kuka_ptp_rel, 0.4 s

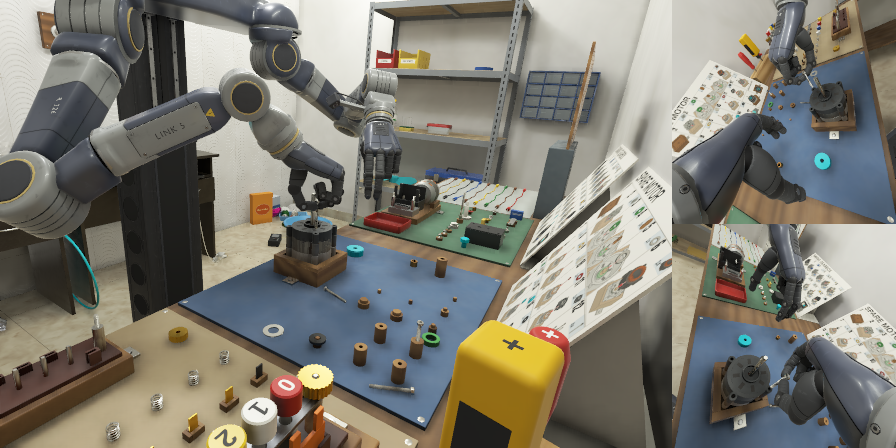R joints 52 41 -80 116 54 -73 -4, 403 -40 135, -1 14 -99, 58 80 11, 0, tips 17 37 106, 19 53 107, 7 44 68, -10 41 61, -22 40 55. L joints 66 62 -85 116 73 -69 -10, 410 140 153, 0 0 -100, -56 83 0, 86, tips 15 4 124, 24 -97 125, 7 -97 125, -10 -40 66, -21 -39 59. Torso joints 619. Base. Camera 764 -585 332, -49 82 -32, 85 53 6

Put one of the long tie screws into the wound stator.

R: PTP_REL {A1 0.76, A2 -0.82, A3 -0.91, A4 -0.34, A5 -0.55, A6 0.56, A7 -0.82}
